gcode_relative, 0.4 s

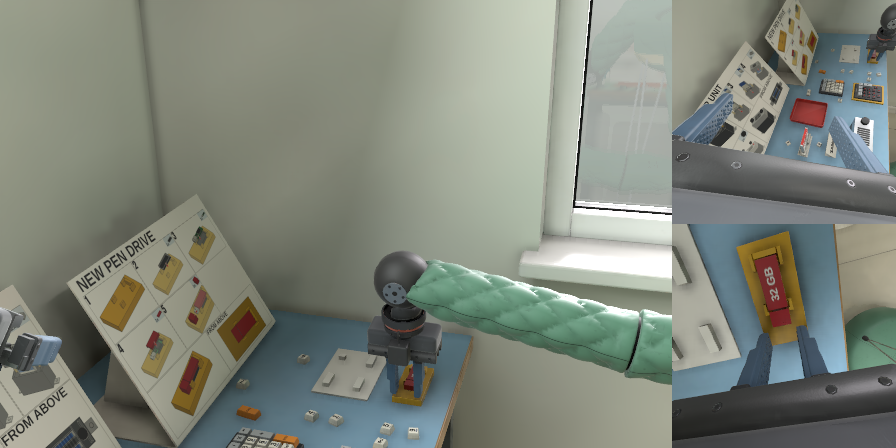R 438 -584 29, -2 -13 -99, -98 18 0, 29. L 748 6 440, 22 -84 -50, -93 -3 -35, 110. Camera 367 509 727, 15 -92 -35, -99 -15 -3

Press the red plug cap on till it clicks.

T1 G91 G1 X16.3 Y-5.8 Z-2.3 A-8.1 B1.5 C0.7 S29.3
T2 G91 G1 X0.4 Y-0.3 Z-0.3
